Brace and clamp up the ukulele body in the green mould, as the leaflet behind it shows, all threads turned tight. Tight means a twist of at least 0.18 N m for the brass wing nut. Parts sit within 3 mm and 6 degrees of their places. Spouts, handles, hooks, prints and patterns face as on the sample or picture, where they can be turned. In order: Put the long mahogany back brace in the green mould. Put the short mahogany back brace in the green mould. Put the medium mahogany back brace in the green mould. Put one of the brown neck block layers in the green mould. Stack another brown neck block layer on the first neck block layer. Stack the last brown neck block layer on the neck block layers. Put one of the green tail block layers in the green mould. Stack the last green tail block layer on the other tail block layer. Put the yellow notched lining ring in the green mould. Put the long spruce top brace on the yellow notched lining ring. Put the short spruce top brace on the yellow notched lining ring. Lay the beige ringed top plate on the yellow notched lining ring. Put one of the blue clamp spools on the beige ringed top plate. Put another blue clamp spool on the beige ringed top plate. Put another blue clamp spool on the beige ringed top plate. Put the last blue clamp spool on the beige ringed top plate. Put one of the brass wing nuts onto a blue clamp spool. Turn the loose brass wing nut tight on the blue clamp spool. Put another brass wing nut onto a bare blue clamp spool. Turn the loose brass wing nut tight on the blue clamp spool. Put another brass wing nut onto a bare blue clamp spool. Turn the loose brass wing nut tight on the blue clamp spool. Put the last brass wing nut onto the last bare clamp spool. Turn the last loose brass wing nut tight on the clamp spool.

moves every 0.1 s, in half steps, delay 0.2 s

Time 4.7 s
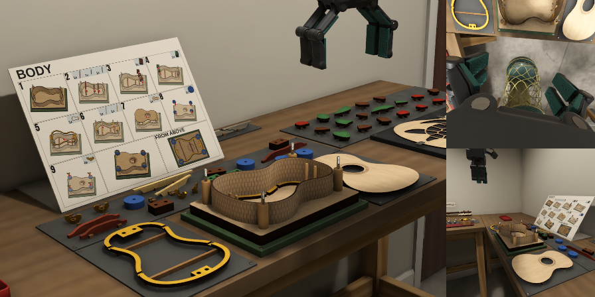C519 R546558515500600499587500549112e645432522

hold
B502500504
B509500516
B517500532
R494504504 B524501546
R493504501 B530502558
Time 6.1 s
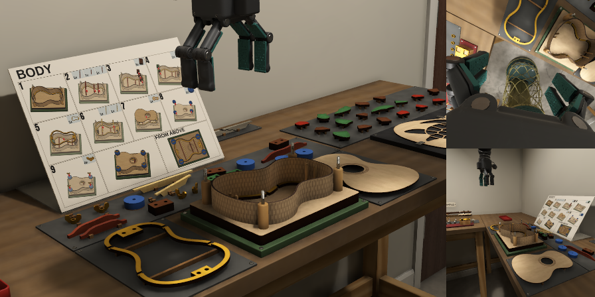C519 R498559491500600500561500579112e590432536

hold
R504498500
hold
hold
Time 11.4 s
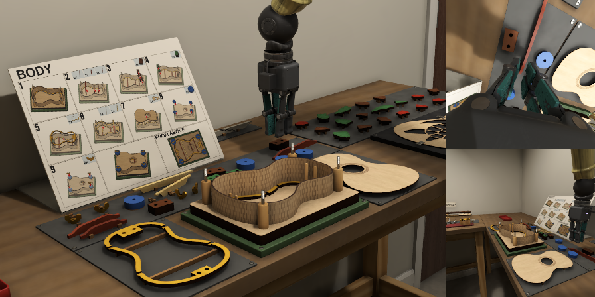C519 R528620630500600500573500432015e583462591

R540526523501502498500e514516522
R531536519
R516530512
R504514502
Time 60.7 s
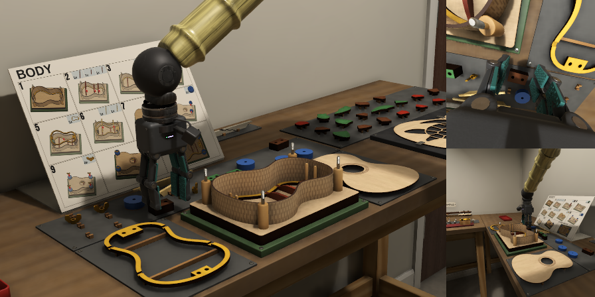C519 R470628553501600499420500440051e560505601

hold
R500502500
R500500500500500500460
R500500500500500500460
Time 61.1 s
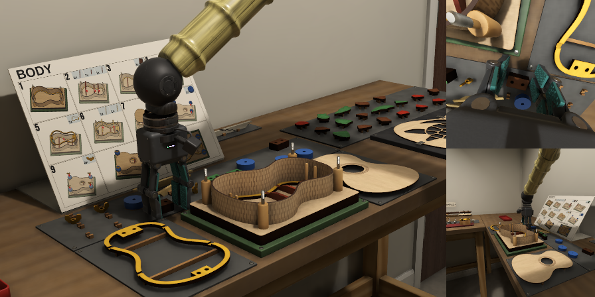C519 R470632553501600499420500440051e558507601

R500498500500500500460
R500498500500500500490
R501500498500500500490
R501500498500500500490
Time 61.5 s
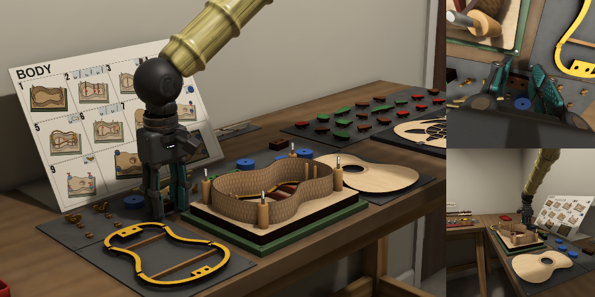C519 R470632553501600499420500440041e558507601

hold
hold
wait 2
R500484500
R500464500500502500500e514482504
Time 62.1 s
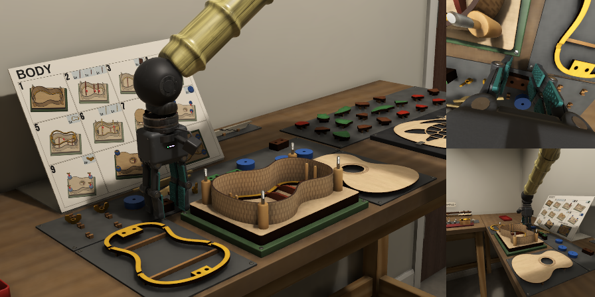C519 R470632553501600499420500440041e558507601

R506432501500504500500e525464508
R517410501500510500500e538448509
R535396506500522500500e555430511
R557404510500536500500e567424512
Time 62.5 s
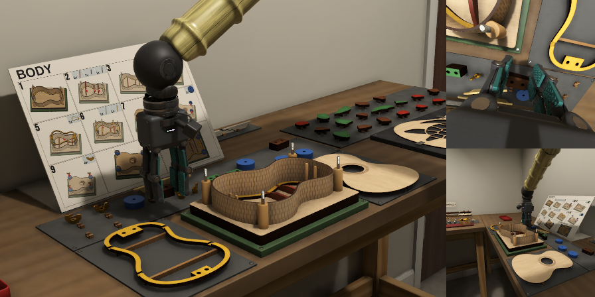C519 R471621553501600499419500442041e561503601

R579422515500552500500e579424515
R596450517499562497500e581434516
R604476519499566497500e578444513
R603494520499568497500e574454511
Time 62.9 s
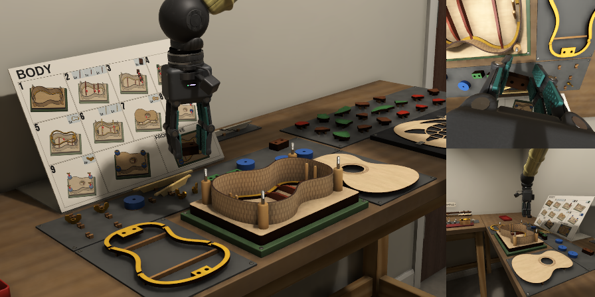C519 R485603556499600499405499469041e576487604

R603508520499570497500e571460509
R604516519501570498500e567464508
R604520519501568498500
R601522519499566497500
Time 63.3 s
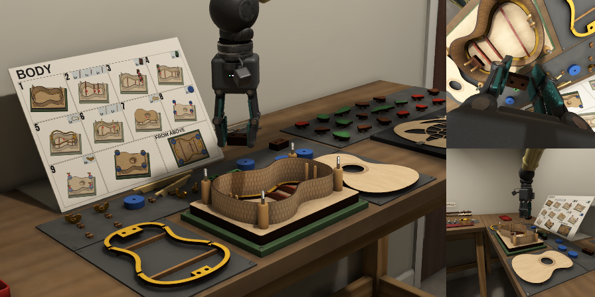C519 R507602560500600499402500520041e593476607

R600528519499564497500
R589532518501558498500e544478501
R559530510501540498500e521492501
R531528506501522498500
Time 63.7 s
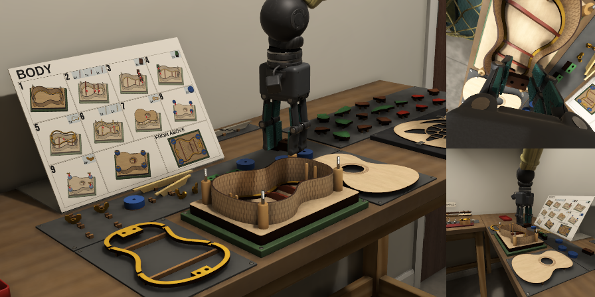C519 R529607564500600499423501564041e606469608

R510518502
hold
hold
hold
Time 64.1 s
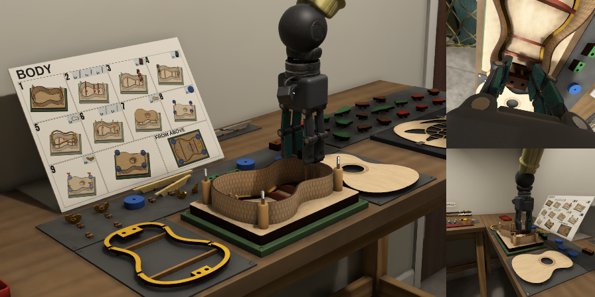C519 R535612566501600499433501574041e608468608

hold
hold
hold
hold
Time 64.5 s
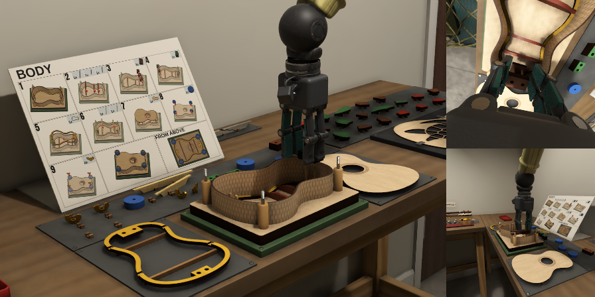C519 R535612566500600499433501574041e608468608

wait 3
R501502498
R501504498
R500508500
R500510500
